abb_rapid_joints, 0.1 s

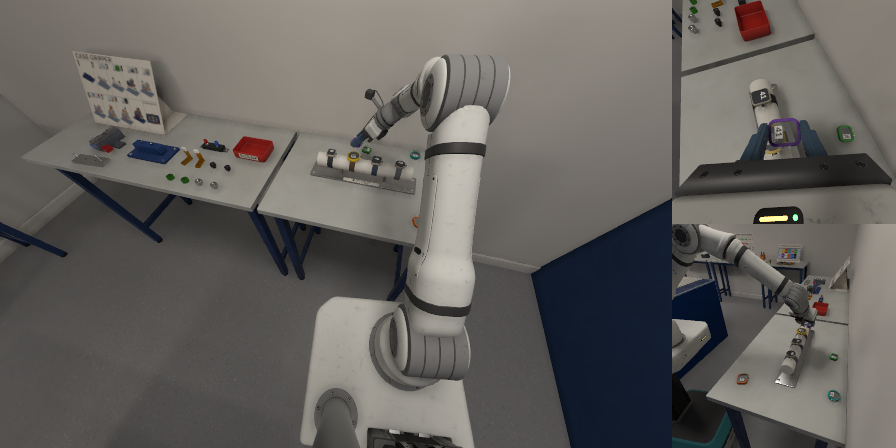R joints -1 41 84 49 50 83, 727 144 158, 23 59 -78, 93 -38 -1, 44. Torso joints 511. Camera -6 156 679, 55 5 -83, 9 -100 0
MoveAbsJ [-1.3,40.7,83.7,49.1,50.4,82.8], vmax, fine, tool0;
g_MoveTo 44.2;
Set_torso [510.5];

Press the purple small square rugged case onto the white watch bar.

MoveAbsJ [-2.4,41.3,83.3,49.5,54.8,77.1], vmax, fine, tool0;
g_MoveTo 30.3;
